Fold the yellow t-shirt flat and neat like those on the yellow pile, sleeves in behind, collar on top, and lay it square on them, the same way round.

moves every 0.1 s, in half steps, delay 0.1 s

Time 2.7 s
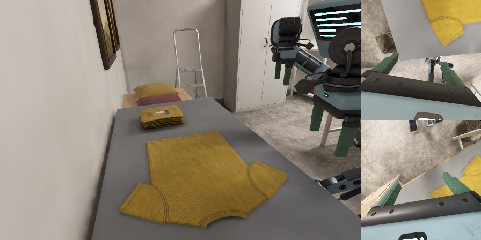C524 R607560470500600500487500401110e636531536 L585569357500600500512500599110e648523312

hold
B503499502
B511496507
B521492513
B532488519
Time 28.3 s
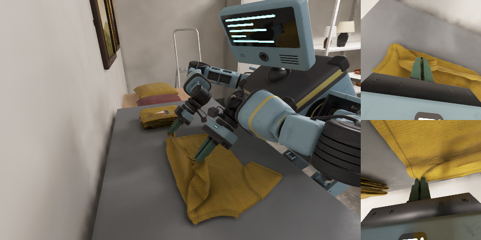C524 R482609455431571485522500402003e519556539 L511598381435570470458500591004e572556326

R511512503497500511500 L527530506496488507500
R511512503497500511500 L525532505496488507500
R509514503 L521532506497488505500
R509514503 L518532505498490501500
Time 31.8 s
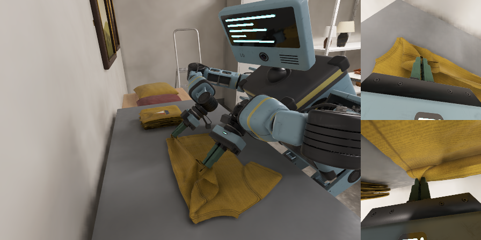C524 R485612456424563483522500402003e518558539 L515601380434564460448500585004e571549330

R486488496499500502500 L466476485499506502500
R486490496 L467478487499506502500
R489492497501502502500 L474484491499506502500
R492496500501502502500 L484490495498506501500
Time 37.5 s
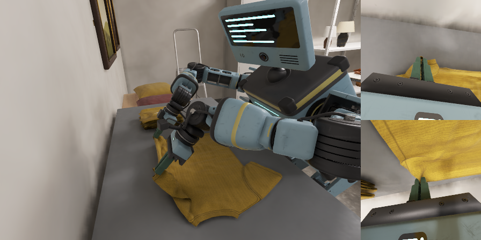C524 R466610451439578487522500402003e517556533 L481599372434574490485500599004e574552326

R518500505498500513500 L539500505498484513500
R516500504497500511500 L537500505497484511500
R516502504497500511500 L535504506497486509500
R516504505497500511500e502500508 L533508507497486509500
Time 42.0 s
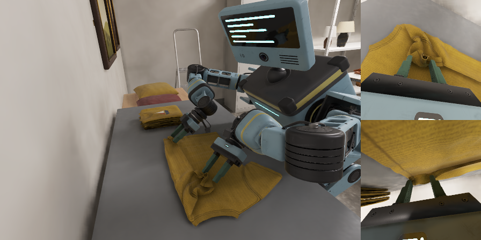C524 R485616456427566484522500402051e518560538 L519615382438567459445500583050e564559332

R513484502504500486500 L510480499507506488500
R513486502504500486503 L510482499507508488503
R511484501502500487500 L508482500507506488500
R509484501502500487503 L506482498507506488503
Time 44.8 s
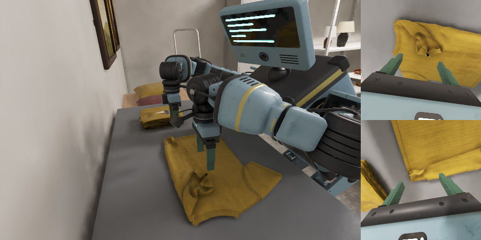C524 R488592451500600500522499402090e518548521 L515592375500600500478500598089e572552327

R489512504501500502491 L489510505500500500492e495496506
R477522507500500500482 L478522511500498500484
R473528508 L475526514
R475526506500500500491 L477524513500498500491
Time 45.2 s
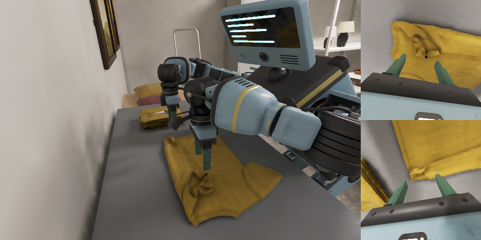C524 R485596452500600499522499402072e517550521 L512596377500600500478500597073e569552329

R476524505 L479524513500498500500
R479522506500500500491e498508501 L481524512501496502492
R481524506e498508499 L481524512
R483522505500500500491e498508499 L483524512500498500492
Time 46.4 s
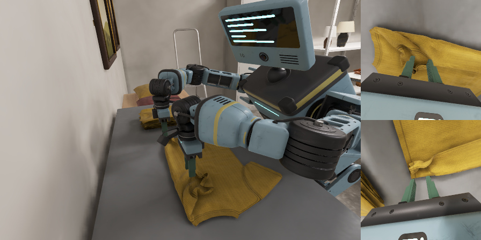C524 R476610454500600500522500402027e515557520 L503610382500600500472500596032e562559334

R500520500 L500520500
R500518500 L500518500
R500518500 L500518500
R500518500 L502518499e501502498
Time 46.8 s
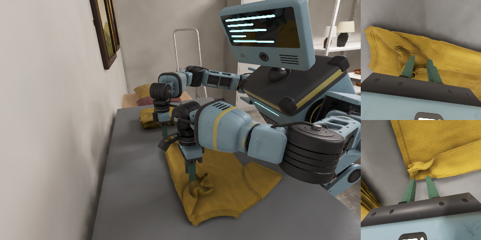C524 R476615455500600500522500402027e514559521 L503614382500600500472500596032e562561334

R500518500 L502518499
R502518499 L500518500
R502518501 L502520501
R502516501 L502516501
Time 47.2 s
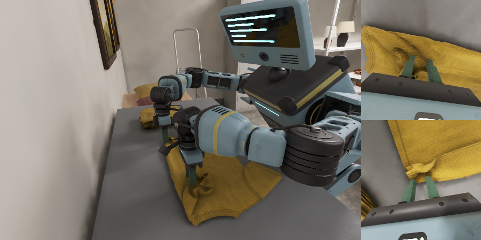C524 R476618455500600500522500402027e514561521 L504618382500600500472500596032e562562334

R502510499500502500497 L500508500501500502497
R500504500 L500502500501500502496
R500500500500500500500 L500500500
L500500500500502500503
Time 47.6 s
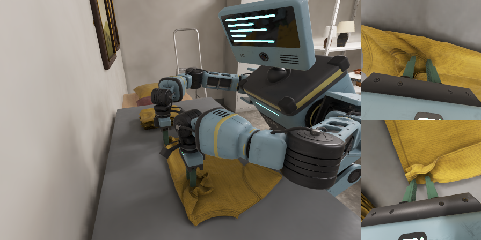C524 R476620455500600500521500402024e514562521 L504619382500600500472500596028e562563333

hold
hold
hold
L500500500500498500505
R502500501 L504500501500496500500
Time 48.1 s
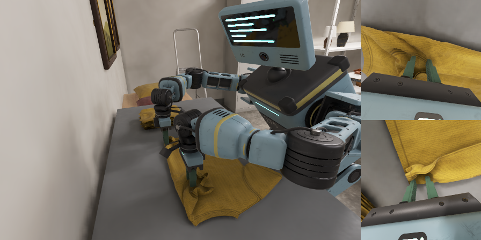C524 R476620455500600500521500402024e514562521 L504619382500600500472500596029e562563333

R507500502499500502503 L507500504499494502503
R509500501499500504500 L512500505499492502500
R509500503499500504503 L514500504499490504505
R511500503499500504500 L515500502497490505500
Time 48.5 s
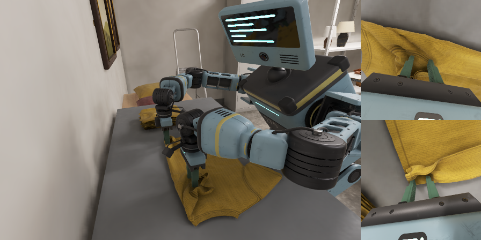C524 R478620455498600500521500402028e514561523 L506619383498600499467500595040e563562332

R511500503499500504500 L516500504497488505504
R511500503497500505500 L516500505497488505500
R513500502498500507503 L516500505497488505505
R513498502500500506500 L518498503497488505500
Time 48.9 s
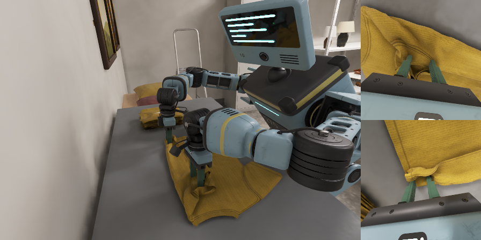C524 R480620456494600498521499402031e515561527 L509620384495600497459501591049e565562331

R513500502499500504500 L518498503497488505504e508490493
R513500502499500504500 L518500505499488504500e508488498
R512500505499500504500 L516500505499488504504
R511500503499500504500e502494512 L516502504497488505500
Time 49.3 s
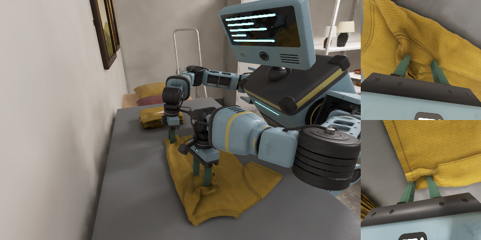C524 R483620456490599498521500402031e515560529 L513620385492600495451500587058e567560329

R509498501497500505503e504488507 L514498504497490505500
R509500501499500504500 L511500503499492502500
R507500502 L509500501499494502500
R504500501 L504500501501496502500
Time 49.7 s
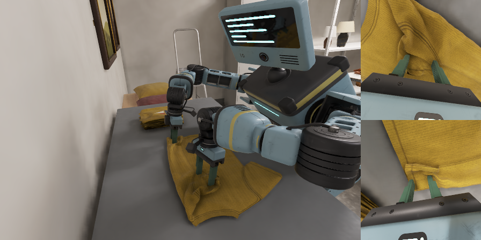C524 R485620456487599497521500402034e516558531 L516619386489599492445500583058e567559329

L502500501500498500503
hold
hold
hold
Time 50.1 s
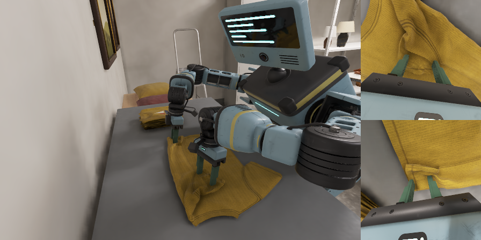C524 R486620457487599497521500402034e516558531 L516619386489599492444500583061e567559329

hold
R502500501 L500504500
R504500501499500502500 L500506500
R507500502 L500506500
R509500501 L500504500500500500503
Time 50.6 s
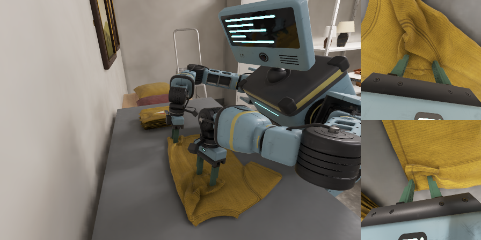C524 R486620457486599497522500402034e516558532 L516620386489599492444500583061e567560329

R509500501 L502504499500496500500
R509500501500500500503 L502502499500492500507
R509500503 L502500499500492500500
R509502503501500502500 L502500499500492500511
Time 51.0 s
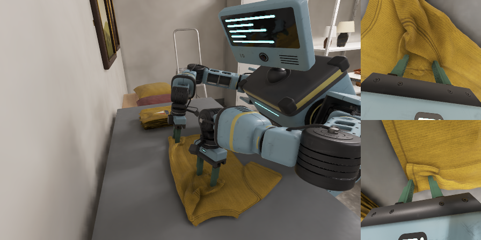C524 R488620457485599497521500402037e517558532 L517621386489599492440500580063e567560329

R511502503 L504500499500492500500
R511500503 L504500499500492500505
R511500503 L504500499500492500500
R511500503499500502503 L506500498500492500504
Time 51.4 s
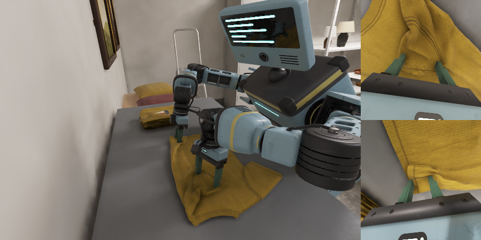C524 R491620458484599497521500402037e517558534 L518621385490599491435500576081e567560329

R509500501 L506500498500492500500
R509500501 L506500498501492502504
R509500501 L508500498501490502500
R509500501 L508500498500490500504
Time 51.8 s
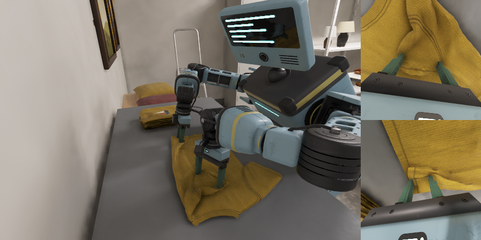C524 R493620458483599496521500402040e517558535 L519621385490599490430500571088e568560328

R507500502 L508500500500492500500
R505500503500500500497 L508500500500494500500
R504500501 L506500498500496500500
L502500499
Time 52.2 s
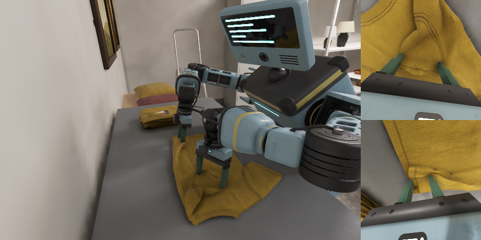C524 R494620459483599496521500402037e518558535 L520621385490599490427500568088e569560328

hold
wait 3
R496500499500500500503
R494500500
R491500499
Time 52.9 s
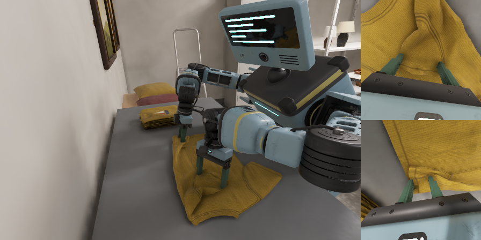C524 R494620458483599496521500402040e517558535 L520621385490599490427500568088e569560328

R489500499501500498497
R489502497
R489502497501500498500
R487500498
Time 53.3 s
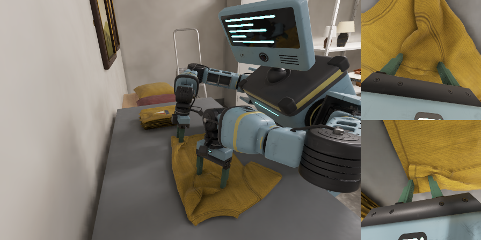C524 R491620458485599497521500402037e517558534 L520621385490599490427500568088e569560328

R485500498499500496500
R487500498
R485500498501500498500
R484500496501500498500
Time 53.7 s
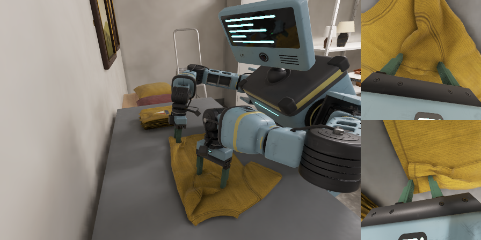C524 R488620458487599497521499402037e516559532 L520621385490599490427500568088e569560328

R484500496501500496500
R485500498
R485500498501500498500
R484500496501500498500
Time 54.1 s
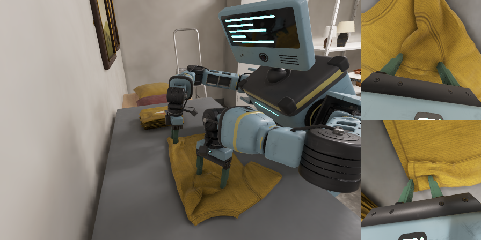C524 R485620457489599498521500402037e516560530 L520621385490599490427500568088e569560328

R484500496501500496500
R485502498
R487502498499500498500
R489500497501500498500
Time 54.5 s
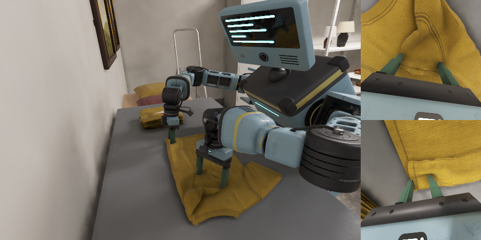C524 R481620457492600498521500402037e515561528 L520621385490599490427500568088e569560328

R489500497501500498500
R487500498
R487500500499500498500
R491500499
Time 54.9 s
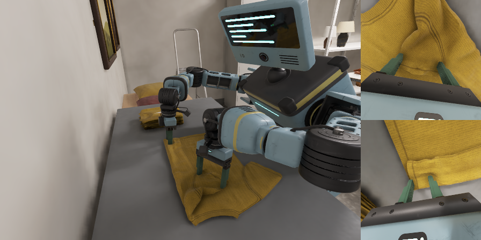C524 R479620456494600499521500402037e515561526 L520621385490599490427500568088e569560328

R493500498501500498500
R496500499
hold
hold
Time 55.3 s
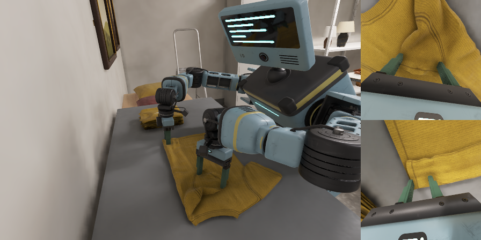C524 R478620456495600499522500402037e515561525 L520621385490599490427500568088e569560328

hold
R500494500 L499486498501502498500
R500486500500502500500 L497474497501506498500
R500482500500504500500 L495470497501508498500
R500484500 L494474495501506498500
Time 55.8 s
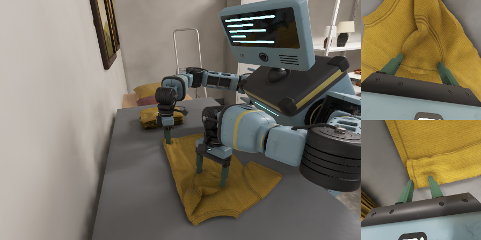C524 R478618456495600499520500402037e515560525 L520617384491599491429500570088e569558328

R500484500500502500500 L494480494501506498500
R502486499500502500500e504486501 L492486494503508497500
R502486499500504500500 L488492493503514497500
R500486500 L483496491501518498500
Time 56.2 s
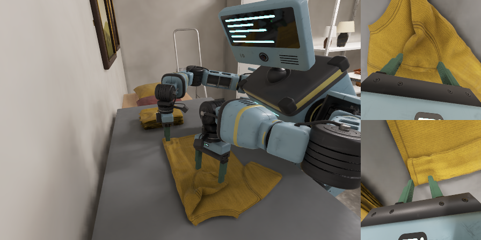C524 R478614456495600499518500402037e515558525 L518613383493600494435500576088e570557327

R501486502500502500500 L477500486501520496500
R502486501500504500500 L473500485503520495500
R502488501500508500500 L468500485503522495500
R502488499500512500500 L466498483501522496500e490498509
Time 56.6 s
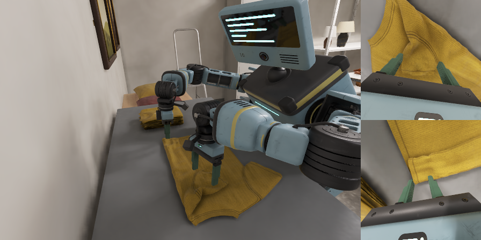C524 R478612456495600499515500401037e516556525 L512613380495600496447500585088e569559328

R502488499499514498500 L466498483501520496500
R504488501499514498500 L466498483503520495500
R505488503500514500500 L468500485503520497500
R507488502500514500500 L473500487501520498500
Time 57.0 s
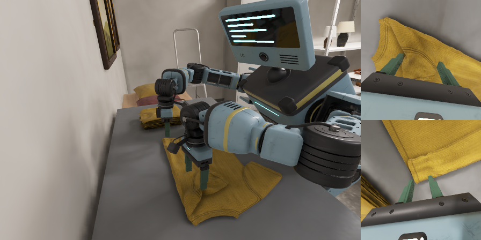C524 R479609456495600500504500400037e516555525 L505612376498600499461500592088e566560330

R507488502499514498500 L478500490501520496500
R507488502499514498500 L483500493501520496500
R507488502499514498500 L488504495501514498500
R509488501500512500500 L493510496502508499500
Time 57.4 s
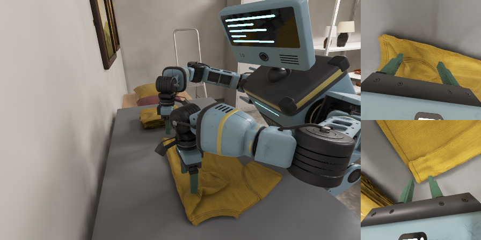C524 R481607457496600500495499400037e516554526 L501613375500600500473500596088e564561332

R509490501500512500500 L497516497500504500500
R511490501499514498500 L498520499500502500500
R511490503499514498500 L498522499500502500500
R512490505499514498500 L498522499500504500500
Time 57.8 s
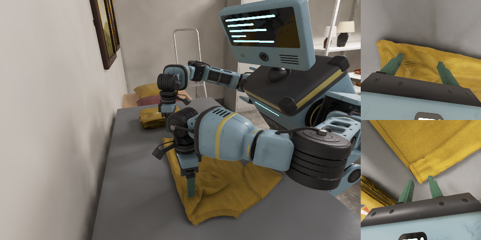C524 R483604457497600500485499401037e517552527 L500616374500600500476500597088e564563332

R512490505501514498500 L498518499
R513490502502514499500 L495514497500502500503
R513490502500514500500 L493508498500502500503
R514490504499514498500 L495502497500502500497
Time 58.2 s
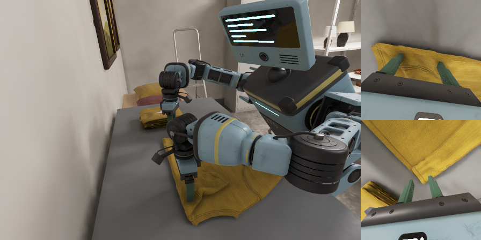C524 R486602458497600500474500403037e518551528 L500620373500600500478500598091e563564332

R514492504499514498500e506486506 L495500497
R516492504500514500500 L493500496500500500503e501492502
R516492504500514500500 L493500496
R516492504499514498500 L491498499
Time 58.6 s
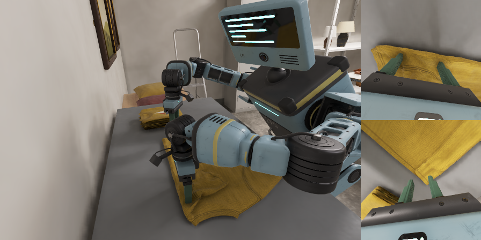C524 R489600459498600500463499407037e519548529 L498620373500600500479500598091e563563333

R518494505499514498500 L491502499
R518492505499514498500 L491500497
R518492505499512498500 L491500497
R518492503500512500500 L491500497
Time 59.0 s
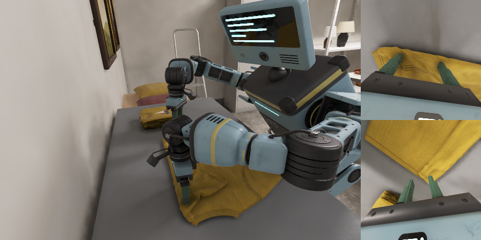C524 R492599459499600500455500411037e520547531 L496620372500600500479500598092e561564334

R518492503500514500500 L488500495
R518494503499514498500 L490500495
R511496503 L493500498
hold
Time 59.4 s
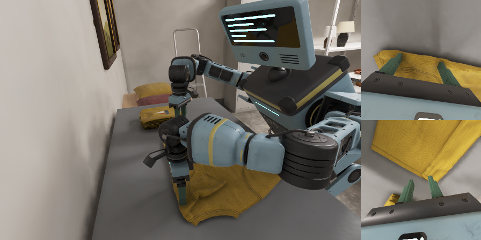C524 R496597460500600500446500416037e520546533 L494620371500600500479500598092e561564335

hold
hold
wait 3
R502502501500504500500 L502490499500502500497
R505502503500508500500 L502480499
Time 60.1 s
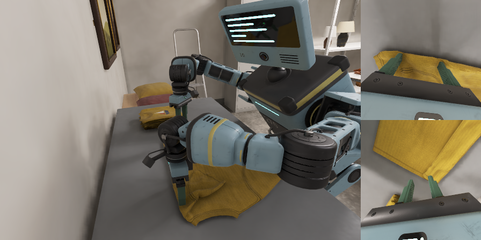C524 R496597460500600500445500416037e520546533 L494619371500600500480500598088e561564335

R507502504500510500500 L502476499500504500500
R509502503500512500500 L502478501500506500500
R509504501500512500500 L502478501
R509504501500514500500 L504480501500504500496
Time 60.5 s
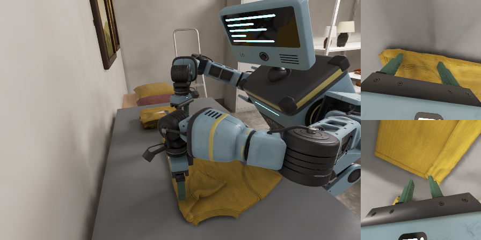C524 R498598461500600500439499421037e521546534 L495614372500600500483500598089e561562335

R509504503500514500500 L504480501500506500500
R512504505500514500500 L504480501500506500495
R512504505500516500500 L506482500500510500500
R511504503500518500500 L511484501500516500495
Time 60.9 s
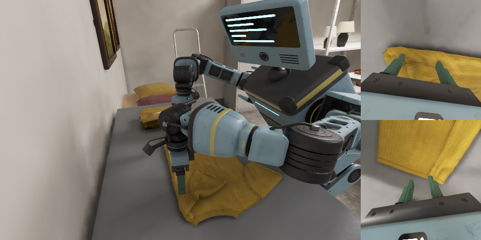C524 R501599462500600500430499428037e521545536 L496610372500600500488500599080e562560334

R511504503500518500500 L513484502500518500500
R512504505500516500500 L516482504500518500495
R514504504500516500500 L521482506500518500500
R514504504500518500500 L523484508500518500495e512484492
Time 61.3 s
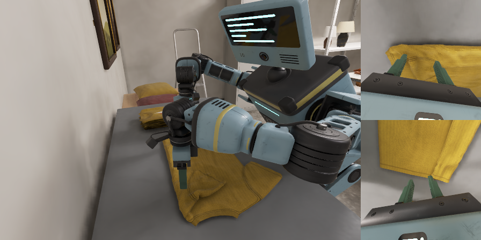C524 R504600463499600500420499440037e522545537 L500606373500600500504500600065e564559333

R514504504502518499500 L525486507500518500500e512484492
R512504505501518498500 L529486506499518498495e514492490
R511504503499518498500e506492505 L533484507499518498500
R511504503500516500500 L536484508500518500495
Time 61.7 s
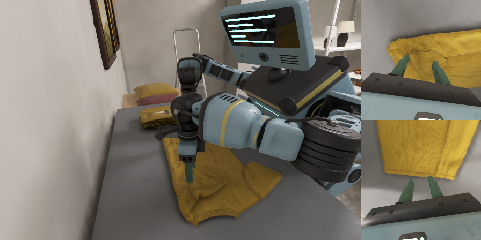C524 R506601463500600500414500450037e523544538 L505603374500600500515500599060e567557330

R512504505500516500500 L539486511500518500500
R512504505500516500500e498510507 L541488511500520500495
R509504503500514500500 L543488512500520500500
R509504501500512500500 L545486511500518500495
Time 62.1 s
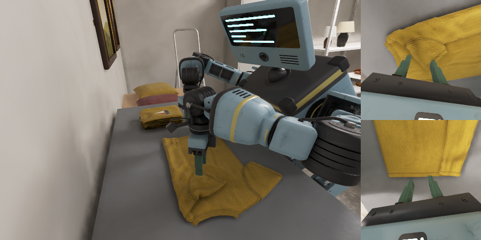C524 R508601464500600500408500460037e523545539 L514600377500600500530500595050e571556327

R509502501500512500500 L547488511499518498500
R509502503500512500497 L550490512499518498495
R507502504500510500500 L552490513500518500500
R507502502500508500500 L552490513500516500500
